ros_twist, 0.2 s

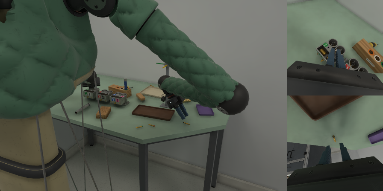R 538 -417 49, -12 -57 -81, 98 -20 0, 30. L 634 238 101, 67 42 -61, 53 -85 0, 6. Base. Camera -571 -628 658, 85 35 -40, 37 -93 -1

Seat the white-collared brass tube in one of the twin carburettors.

right_twist: {linear: {x: 0.000, y: 0.000, z: 0.000}, angular: {x: 0.00, y: 0.00, z: 0.00}}
right_gripper: {position: 0.030}
left_twist: {linear: {x: 0.002, y: -0.001, z: -0.016}, angular: {x: -0.16, y: 0.27, z: 0.00}}
left_gripper: {position: 0.004}
cmd_vel: {linear: {x: 0.000, y: 0.000}, angular: {z: 0.00}}
